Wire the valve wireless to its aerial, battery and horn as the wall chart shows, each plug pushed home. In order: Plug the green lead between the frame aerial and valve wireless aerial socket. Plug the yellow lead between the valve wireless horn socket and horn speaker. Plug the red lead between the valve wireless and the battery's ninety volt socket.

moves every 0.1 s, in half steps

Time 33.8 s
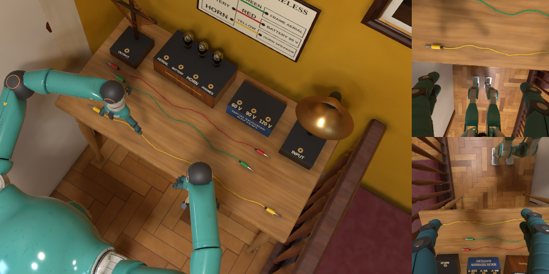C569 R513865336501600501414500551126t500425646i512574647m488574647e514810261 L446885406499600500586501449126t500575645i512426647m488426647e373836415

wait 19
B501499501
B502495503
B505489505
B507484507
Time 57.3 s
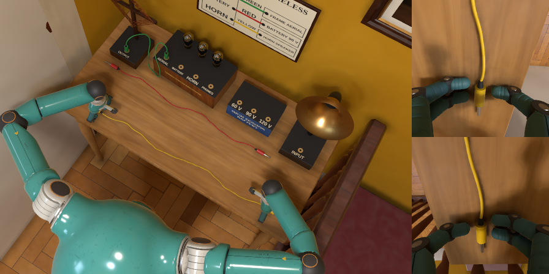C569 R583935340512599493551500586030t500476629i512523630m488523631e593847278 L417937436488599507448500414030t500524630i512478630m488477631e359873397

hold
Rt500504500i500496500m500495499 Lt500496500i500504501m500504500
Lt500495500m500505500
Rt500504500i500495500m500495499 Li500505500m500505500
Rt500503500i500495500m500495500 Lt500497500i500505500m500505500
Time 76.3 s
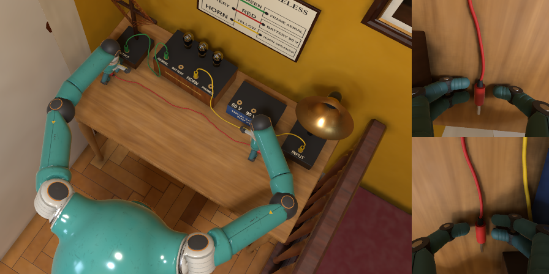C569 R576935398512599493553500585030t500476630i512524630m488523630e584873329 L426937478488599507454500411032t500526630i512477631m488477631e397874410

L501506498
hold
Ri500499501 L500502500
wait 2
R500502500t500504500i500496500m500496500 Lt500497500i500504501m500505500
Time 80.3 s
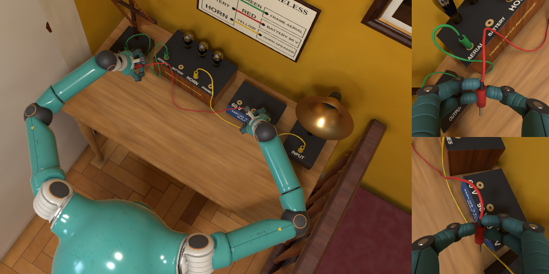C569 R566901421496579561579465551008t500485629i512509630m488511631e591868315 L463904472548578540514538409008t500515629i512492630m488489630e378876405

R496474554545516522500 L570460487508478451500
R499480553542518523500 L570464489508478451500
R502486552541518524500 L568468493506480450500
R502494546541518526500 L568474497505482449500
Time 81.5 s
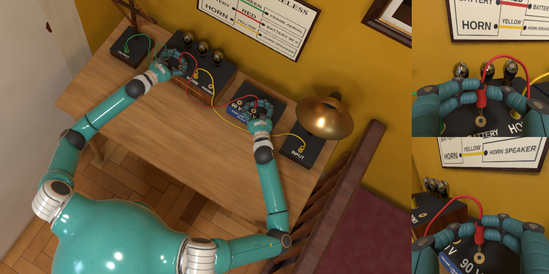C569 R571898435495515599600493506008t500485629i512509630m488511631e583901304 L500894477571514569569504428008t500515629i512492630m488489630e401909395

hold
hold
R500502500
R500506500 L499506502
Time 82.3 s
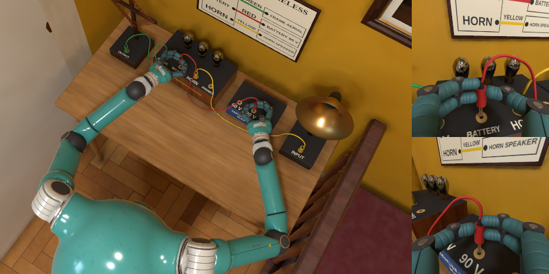C569 R571903435495515599600493506008t500485629i512509630m488511631e582903304 L499899478571514569569504428008t500515629i512492630m488489630e401910394

R500528500 L500532500
R500530500 L500534500
R500532500 L500532500
R500540500497500501500 L501540503
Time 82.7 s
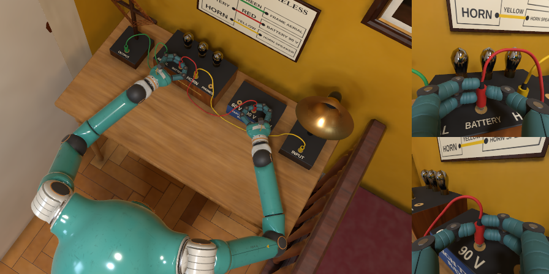C569 R571907435495514599600493506008t500485629i512509630m488511631e580906303 L499903477571513569569504428008t500515629i512492630m488489630e402913392

R502534501 L500536504497500501500
R502532501 L498536504
R501532503
R501522503 L500524504
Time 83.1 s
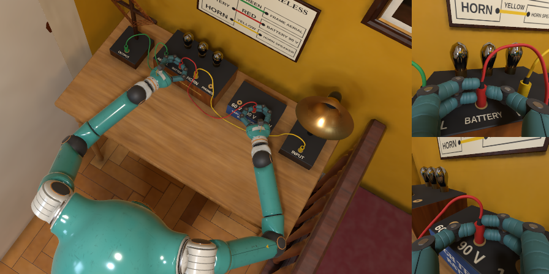C569 R571910435495515599600493506008t500486629i512509630m488511631e580907303 L500906477572513569569504427008t500515629i512492630m488489630e402914391

R499520502 L499522502
R501522503 L499526502
R501526503 L500528504
R501528503 L500530504
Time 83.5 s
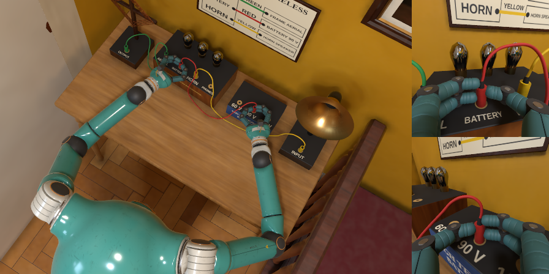C569 R571910435495514599600493506008t500486629i512509630m488511631e579907303 L500906477572513569569504427008t500515629i512492630m488489630e402914391

R501530503 L500532504
R501532503 L500534504
L498536504
R501534503
hold
L500536504
hold
R501530503 L500532504
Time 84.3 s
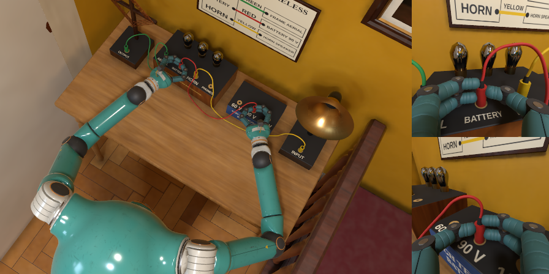C569 R571910435495513599600493506007t500486629i512509630m488512631e579907303 L500906477572512569569504427008t500515629i512492630m488489630e402914391

R501514503 L500516504
R501500503 L498500504
R501496503 L498496504
hold
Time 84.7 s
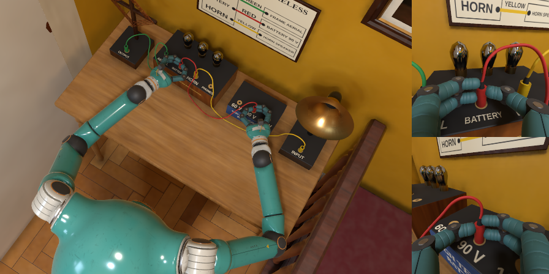C569 R571910435495516599600493506007t500486629i512509630m488511631e580907303 L500906477571515569569504428008t500515629i512492630m488489630e402914391

R499498502
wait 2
R500498500t500509495i500494496m500492496 L499498502500500500500t500491495i500506496m500507496
Rt500501498i500502498m500500498 L497498501t500498499i500498499m500500499
Rt500493500i500511500m500508500 Lt500507501i500489500m500491500
R499498497t500490501i500513501m500511500 L496498500t500509500i500486500m500488500
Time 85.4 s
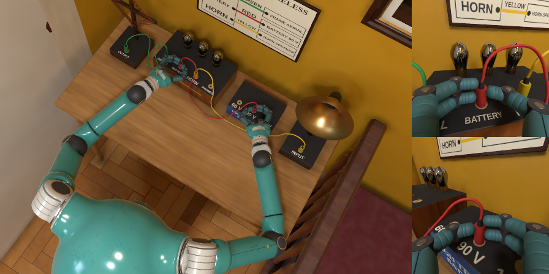C569 R571909435495515599600493506015t500482629i512514630m488515630e580907303 L499906477571515569569504428015t500518629i512487630m488485630e402914391

R501498485t500490501i500512501m500512500 L490496493t500509501i500487501m500488501
R501500471t500495501m500507500 L484498483t500505500m500494500
R499490457500504500500i500503500m500502500 L474494476t500501500i500497500m500498500
R493476450500508500500 L466492468
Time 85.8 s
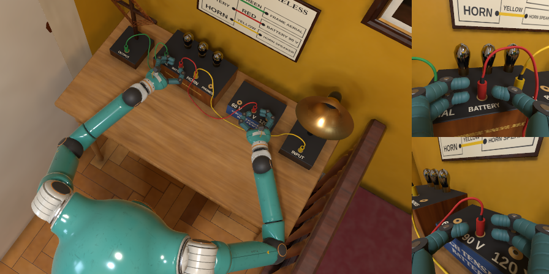C569 R571907428497515599600493504031t500475630i512523630m488523630e580908297 L495904473571515569569504428031t500525629i512477631m488477631e398915389

R474452457503512499500 L461480457503502499500
R454430467506510501500e472538493 L458466449505504498500e442510483
R431426473509496504500e488516501 L466452441510510494500
R411436477511482505500e501500503 L479440434514514489500
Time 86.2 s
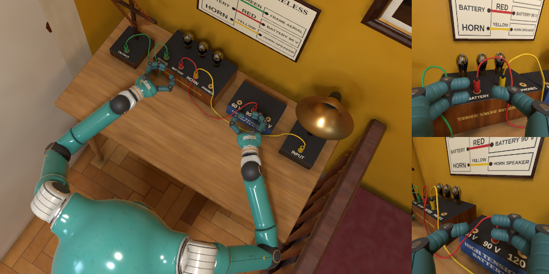C569 R559892420498510599600495503030t500476630i512523630m488523630e576914294 L487895461575508566565506425030t500524629i512477630m488477631e387918385

R405458485511474505500e503496504 L489440439515514487500
R410480494511472505500e501496507 L497448447513512486500
R428490498509478504500 L499460460510510489500
R450496498505484503500 L500474473508506493500
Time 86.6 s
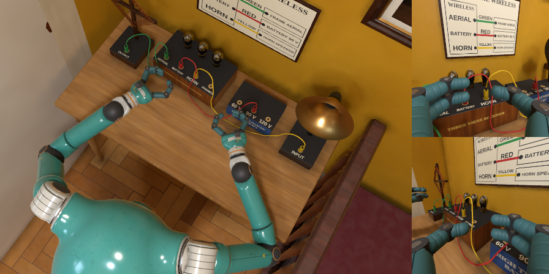C569 R541888418481503598598497519030t500476630i512523630m488523630e576914295 L486884450580496560560507420030t500524629i512477630m488477631e381918383

R474498499504490502500 L500486487
hold
hold
hold
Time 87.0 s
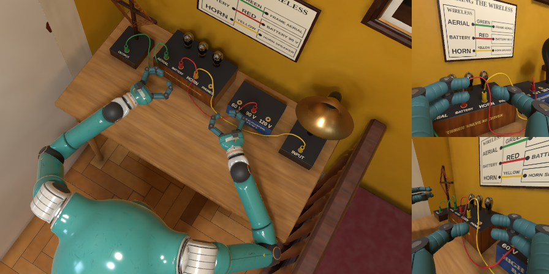C569 R538887418478502597597498522030t500476630i512523630m488523630e576914296 L486883449580495559559508420030t500524629i512477630m488477631e381919382

hold
hold
hold
hold
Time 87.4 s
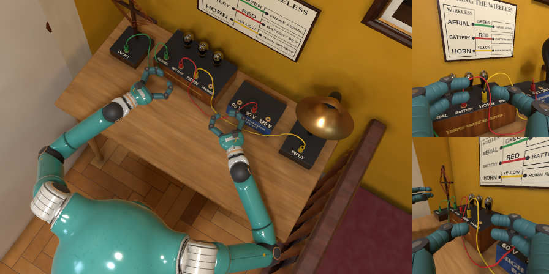C569 R538887418478502597597498522030t500476630i512523630m488523630e576914296 L486883449580495559559508420030t500524629i512477630m488477631e381919382

hold
hold
hold
hold
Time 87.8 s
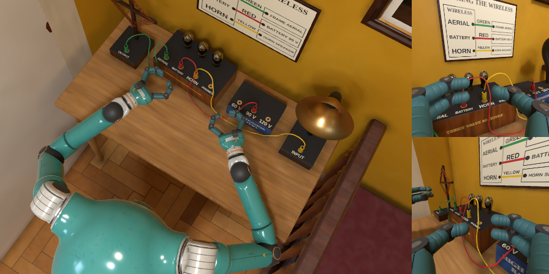C569 R539887418478502597597498522030t500476630i512523630m488523630e576914296 L486883449580495559559508420030t500524629i512477630m488477631e381919382

done
